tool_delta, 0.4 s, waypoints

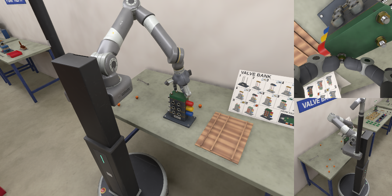R 162 646 896, 21 97 8, -25 -3 97, 6, tips 0 -17 158, 30 94 176, 0 12 161, -30 95 177. Base. Camera 860, -7 59 81, 99 12 0

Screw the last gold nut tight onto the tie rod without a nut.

R501499501503500510494t500505497i500500500m500493495r500500500 B500500500
